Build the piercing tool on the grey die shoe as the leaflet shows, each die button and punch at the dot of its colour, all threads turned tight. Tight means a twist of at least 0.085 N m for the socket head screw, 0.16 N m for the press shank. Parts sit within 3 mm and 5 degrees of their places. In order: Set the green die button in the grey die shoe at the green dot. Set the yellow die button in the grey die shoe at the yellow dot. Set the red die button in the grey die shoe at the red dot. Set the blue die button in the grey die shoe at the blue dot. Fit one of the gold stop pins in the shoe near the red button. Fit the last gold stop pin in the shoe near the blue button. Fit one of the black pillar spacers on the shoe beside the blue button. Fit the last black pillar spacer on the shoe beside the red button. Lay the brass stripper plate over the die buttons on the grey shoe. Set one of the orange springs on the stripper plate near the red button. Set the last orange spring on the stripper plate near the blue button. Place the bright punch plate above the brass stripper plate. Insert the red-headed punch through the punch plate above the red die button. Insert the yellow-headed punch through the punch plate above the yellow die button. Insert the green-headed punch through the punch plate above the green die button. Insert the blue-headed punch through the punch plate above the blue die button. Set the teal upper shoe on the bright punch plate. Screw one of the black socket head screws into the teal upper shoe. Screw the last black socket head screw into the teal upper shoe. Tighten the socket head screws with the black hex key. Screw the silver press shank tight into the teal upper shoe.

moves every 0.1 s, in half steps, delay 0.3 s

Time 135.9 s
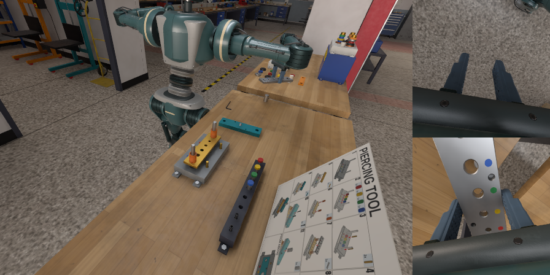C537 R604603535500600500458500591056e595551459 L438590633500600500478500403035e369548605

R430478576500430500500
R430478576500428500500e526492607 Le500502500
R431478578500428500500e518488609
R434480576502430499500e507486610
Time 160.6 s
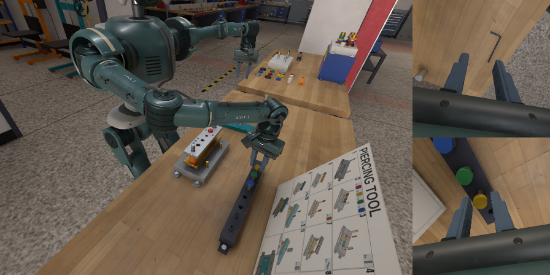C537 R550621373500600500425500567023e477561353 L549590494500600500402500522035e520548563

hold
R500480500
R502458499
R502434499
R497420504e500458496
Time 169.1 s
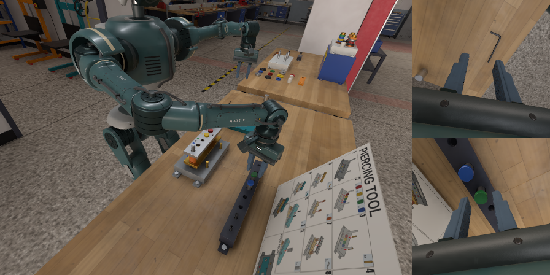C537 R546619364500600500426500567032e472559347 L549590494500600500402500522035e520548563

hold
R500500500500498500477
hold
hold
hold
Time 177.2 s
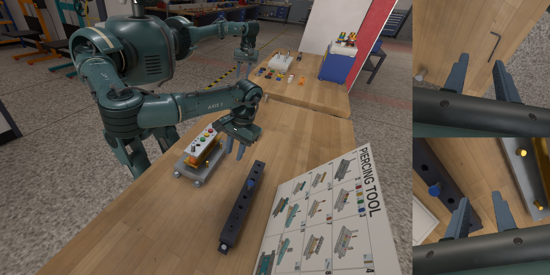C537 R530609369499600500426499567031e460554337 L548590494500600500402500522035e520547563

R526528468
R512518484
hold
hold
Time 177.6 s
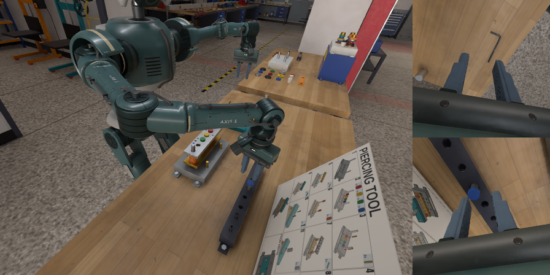C537 R540615356498600501426498567031e466557341 L549590494500600500402500522035e520548563

R500500500499500498500
hold
hold
R502512499
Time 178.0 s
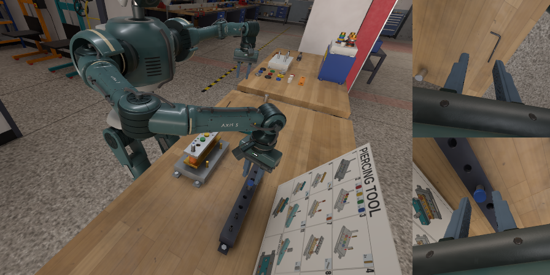C537 R541616355499600501426499567031e467558342 L549590494500600500402500522035e520548563

R503522501
R503526501
R503522501499498498500
R500514500
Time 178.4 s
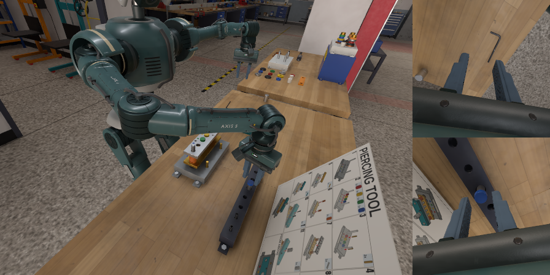C537 R542618355499600500426499567031e467559342 L549590494500600500402500522035e520548563

hold
hold
R500500500500500500478
hold
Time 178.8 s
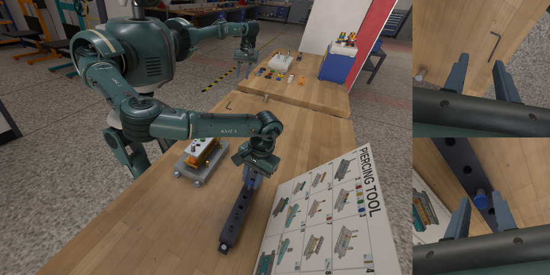C537 R542622355500600500425500567031e467561342 L549590494500600500402500522035e520548563

hold
hold
hold
hold
hold
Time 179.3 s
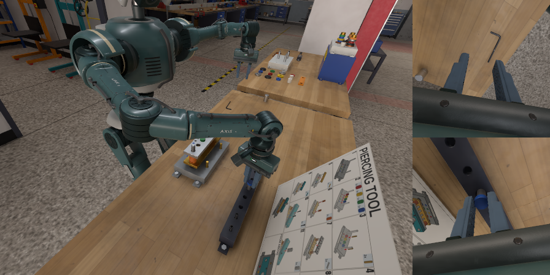C537 R542622355500600500425500567019e467561342 L549590494500600500402500522035e520548563

hold
R500478500
R502456499
R503432501e504460498
R497420504
R483422514500502500500
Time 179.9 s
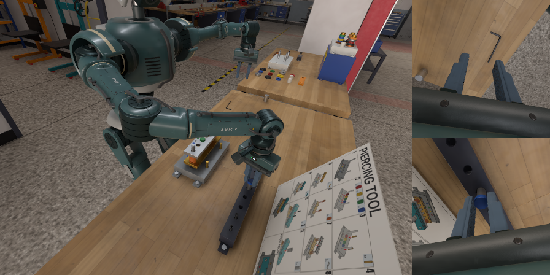C537 R542619355500600500425500567018e467560342 L549590494500600500402500522035e520548563

R464434526
R444448539501500502500
R428462552
R419474560
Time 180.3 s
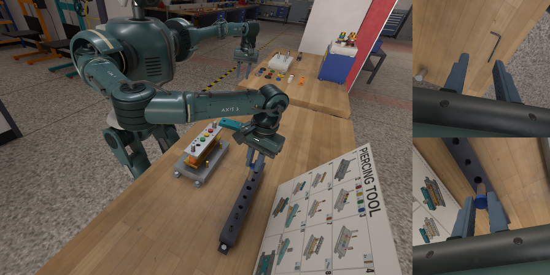C537 R539603357500600500426501567018e466552341 L549590494500600500402500522035e520549563

R416482559
R415486562e461494478
R415490562e465490482
R419494560e473492487
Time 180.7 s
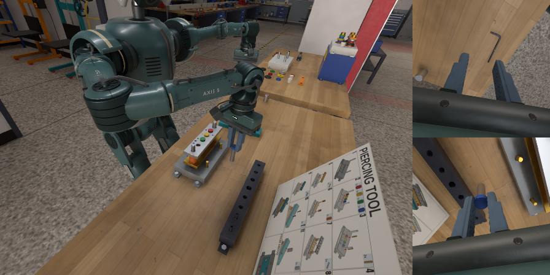C537 R524595367500600499426501567018e457549335 L549590494500600500402500522035e520549563

R423500555504500503500
R440506541
R461512528
R481508515
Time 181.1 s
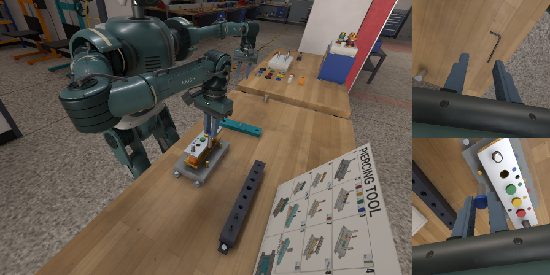C537 R506593380501600499426501567018e449548331 L548590494500600500402500522035e520548563

hold
hold
hold
R500504500
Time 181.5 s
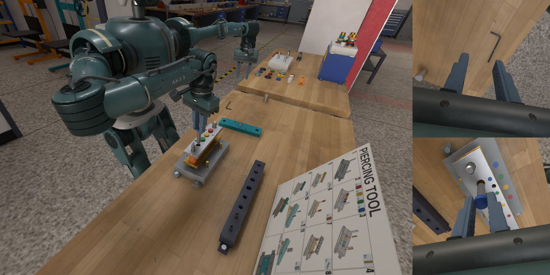C537 R499595385500600500426500567018e447549330 L549590494500600500402500522035e520548563

R500508500
R500510500
R499512498
R499512498
R500512500
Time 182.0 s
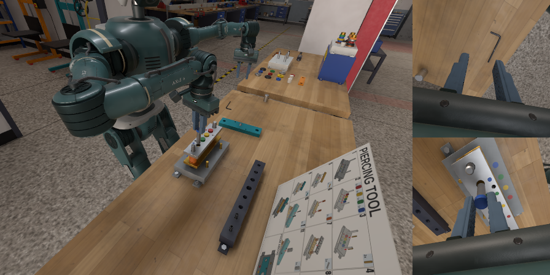C537 R499596385500600500426500567018e446549330 L549590494500600500402500522035e520548563

R500510500
R500512500
R500510500
R500510500
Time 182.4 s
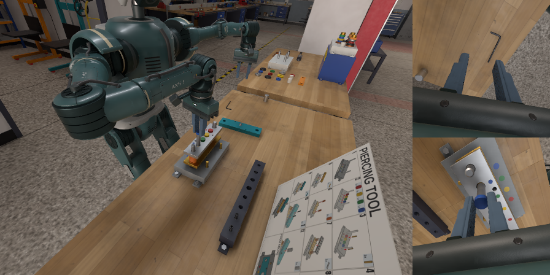C537 R499598384500600500426500567018e446551330 L549590494500600500402500522035e520548563

R500510500
R500512500
R500512500
R500510500
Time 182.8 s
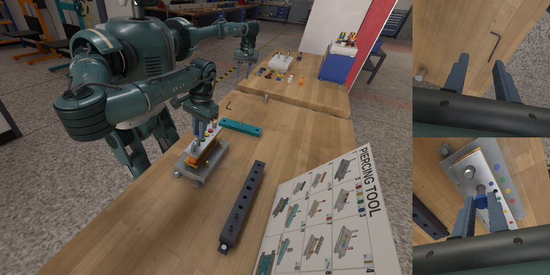C537 R499601384500600500426500567018e446552330 L549590494500600500402500522035e520548563

R500510500
R500512500
R500512500
R498510501
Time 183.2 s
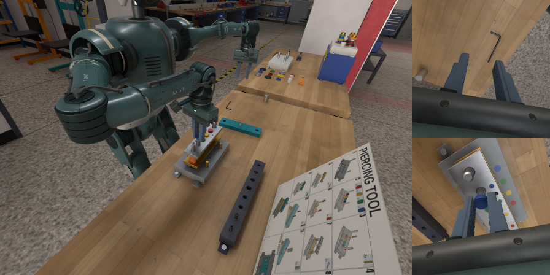C537 R499603384500600500426500567018e446553329 L549590494500600500402500522035e520548563

R498510501
R500512500
R500512500
R500510500
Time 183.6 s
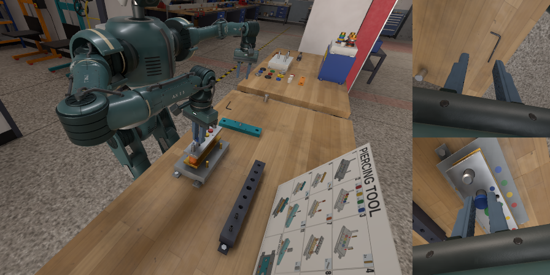C537 R499606384500600500426500567018e446554329 L549590494500600500402500522035e520548563

R500510500
R500510500
R500510500
R498510501498500501500
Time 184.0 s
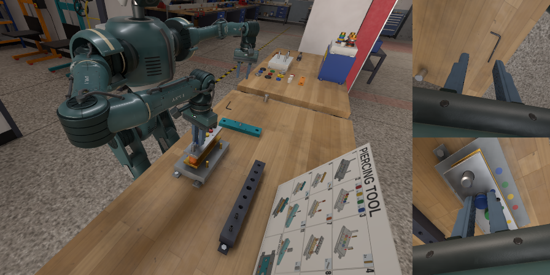C537 R499608384500600500426500567018e446556329 L549590494500600500402500522035e520548563

R498508501
hold
hold
R500500500500500500500
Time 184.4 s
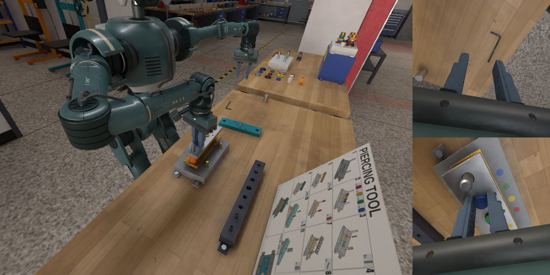C537 R499610384500600500426500567018e446557330 L549590494500600500402500522035e520548563

hold
hold
hold
R500500500500500500510
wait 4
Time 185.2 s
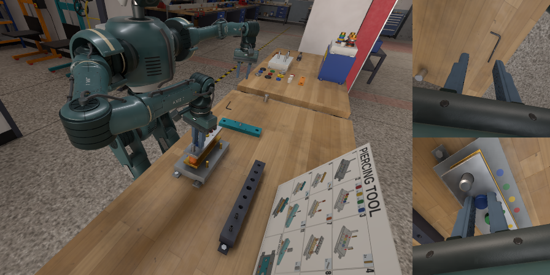C537 R499610384500600499426501567021e446557330 L549590494500600500402500522035e520548563

hold
R499484498501500502500 L500510487500514500539
R495468496 L499522473500530500500
R482458475 L500534457500548500500
R466456455 L499544444500560500500
R454458436502500499500 L497548436500566500500
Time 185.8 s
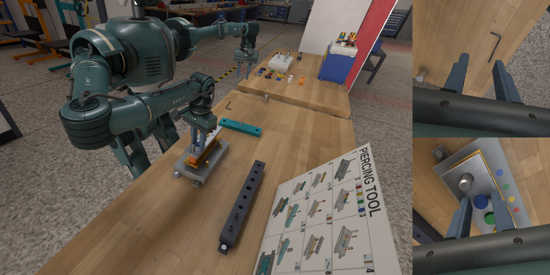C537 R499609384499600499426500567028e446556330 L549591493500600500403500526036e520548562

R448462428 L499548435500568500500
R444466426 L499548439498568501500
R444466426 L499550439498568501500e539504450
R443468424 L500550436500568500500e540504440
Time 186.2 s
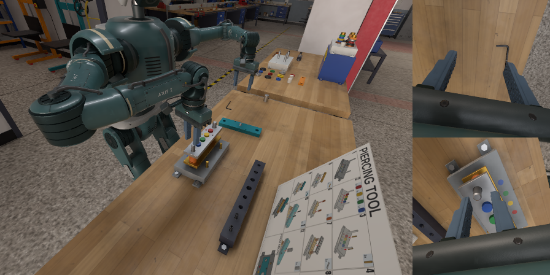C537 R492600375500600500426500567028e435552326 L548600482500600500422500563072e528548555

R445470423 L500548436499568498500e537508437
R446472425 L498550437498568501500
R451476431500502500500 L500548441498568501500
R463492447 L498550446500566500500
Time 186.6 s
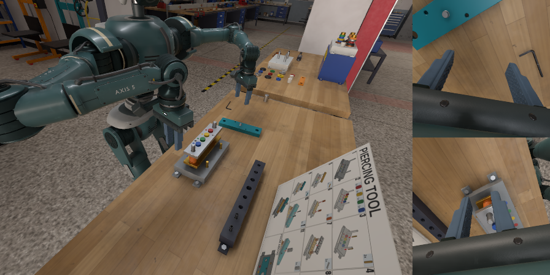C537 R480593359500600500426500567028e413550324 L548610468499600500463499593074e537549543

R473502462500500500500 L498550451499564498500
R485506481 L501542463499550498500
L500530479500534500500
R501500502 L500516491498518501500
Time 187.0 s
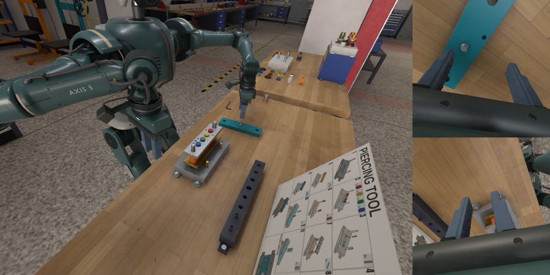C537 R469588344500600500426500567028e397551327 L547621455499600501513500599074e544553530

L501504497
L500500500500500500500
hold
L500502500
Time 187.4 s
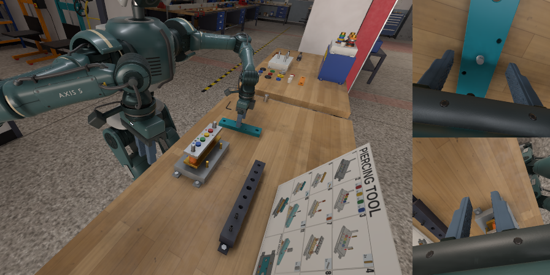C537 R468589342500600500426499567028e395551327 L547628450500600500540500592074e546556523

L500516500
L500534500
L499540498
L500534500
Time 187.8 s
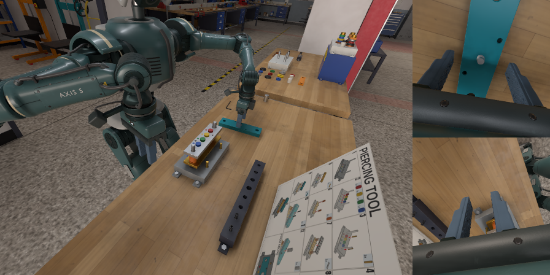C537 R468589342500600500426499567028e395551327 L547628450500600500540500592074e546556523

L500520500
hold
hold
L500500500500500500471
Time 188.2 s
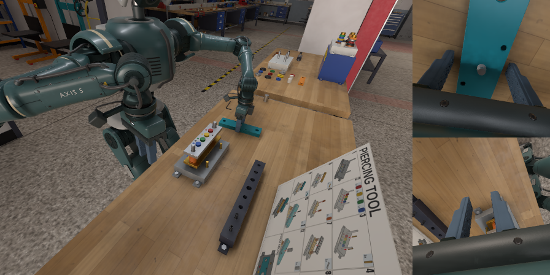C537 R468589342500600500426499567028e395551327 L547636450500600500540500592074e546560522

hold
hold
hold
hold
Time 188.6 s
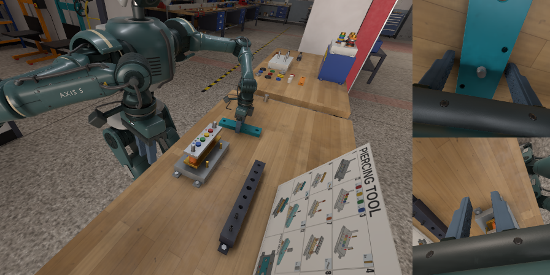C537 R468589342500600500426500567028e395551327 L547637450500600500540500592068e546560522

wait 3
L500480500500498500500
L500458500500494500500e501474502
L501424493499480498500
L496394488499466498500
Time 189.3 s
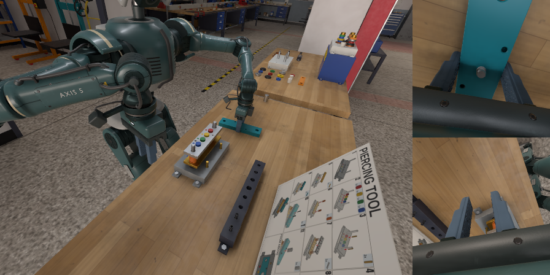C537 R468589342500600500426499567028e395551327 L547637450500600500540500592056e546560522

L491388480499456498500
L488392470499450498500
L480402454499448498500
L473414442499446498500
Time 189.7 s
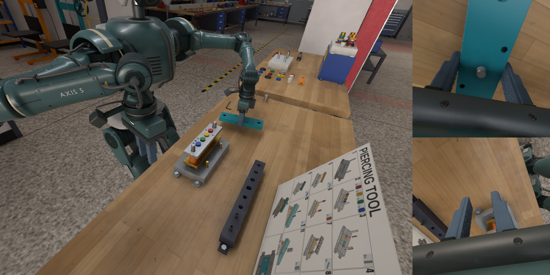C537 R468589342500600500426499567028e395551327 L547621449499600500522500597056e546552522

L466428428499446498500
L463442418499448498500e505466418
L461460414500452500500e501474413
L459472411500454500500e495482407
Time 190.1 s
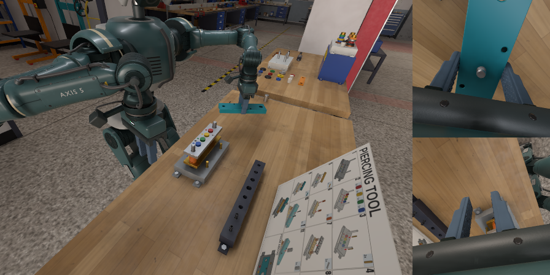C537 R468589342500600500426499567028e395551327 L543605440500600500487500599056e547546515

L455482408499456498500e489484404
L455488408499460498500e483486409
L455492408497460499500e476492406
L457494407498460501500e469494405
